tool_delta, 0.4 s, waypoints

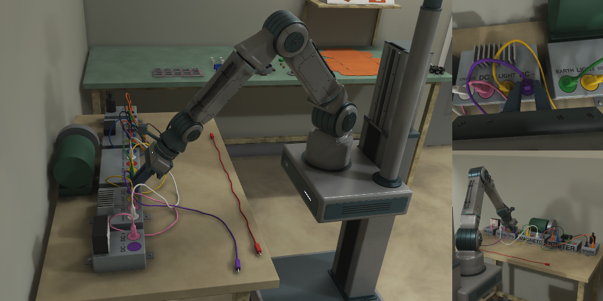R -219 705 1087, -63 77 -13, -20 0 98, 20. Base. Camera 1580, 2 48 88, 100 -5 0

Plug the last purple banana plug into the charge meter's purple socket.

R500500491500497505499
